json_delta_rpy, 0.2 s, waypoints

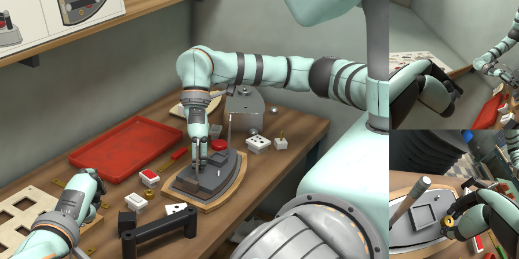R 484 -189 48, 1 0 -100, -55 84 -1, 23, tips 12 21 105, 20 57 105, 5 57 105. L 451 131 166, 33 -78 -53, -20 49 -85, 0, tips 18 -37 67, 15 -39 104, 5 -37 62. Base. Camera -43 596 650, 50 -72 -49, -82 -58 3

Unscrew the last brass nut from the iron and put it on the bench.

{"right": {"position": {"x": -1.0, "y": 1.2, "z": -0.4}, "rotation": {"roll": 0.5, "pitch": 0.1, "yaw": 1.0}, "grip": 0.17, "thumb": {"thumb_x": 0.0, "thumb_y": 6.0, "thumb_z": 0.0}, "index": {"index_x": 0.0, "index_y": -5.0, "index_z": 0.0}, "middle": {"middle_x": 0.0, "middle_y": -5.0, "middle_z": 0.0}}, "left": {"position": {"x": -0.2, "y": -0.1, "z": 0.1}, "thumb": {"thumb_x": 0.0, "thumb_y": -0.1, "thumb_z": 0.0}, "index": {"index_x": 0.0, "index_y": -0.8, "index_z": 0.6}, "middle": {"middle_x": 0.2, "middle_y": 0.5, "middle_z": -0.2}}}
